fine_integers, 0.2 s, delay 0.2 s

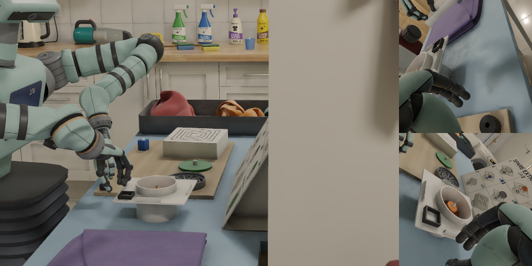R 480 -292 927, 8 14 -99, 49 85 17, 22, tips 12 22 104, 18 56 105, 3 57 105. L 352 -20 860, 1 0 -100, -58 81 -1, 58, tips 13 -4 104, 18 -75 106, 3 -74 105. Base. Camera 953 -1605 1400, -20 95 -25, 98 20 -2
48019,-29209,92707,7983,29845,2509,2197,1242,2191,10420,1772,5621,10543,345,5677,10499,35197,-1960,86044,-9577,29864,-92,5795,1284,-396,10421,1825,-7470,10585,324,-7431,10504,0,0,0

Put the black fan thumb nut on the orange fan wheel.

47993,-29182,92712,7981,29844,2499,2200,1222,2169,10420,1770,5642,10547,348,5684,10496,35078,-1872,84423,-9453,29934,13,4565,1284,-1396,10421,1725,-6870,10485,324,-6581,10504,-2,5,2
